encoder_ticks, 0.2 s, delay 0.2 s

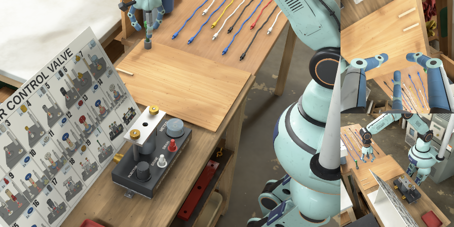R joints 5 35 78 1 62 48, 575 -48 196, -1 1 -100, 59 -80 -1, 45, tips 0 -31 147, 27 15 146, -26 15 146. Torso joints 309. Base. Camera -49 1047 1067, 31 -63 -71, -89 -45 1
2104,2445,2939,2058,2755,2597,45,0,-31,147,27,15,146,-26,15,146,309,0,0,2048

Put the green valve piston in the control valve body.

2183,2575,2729,2065,2833,2350,45,0,-31,147,27,15,146,-26,15,146,309,0,0,2048
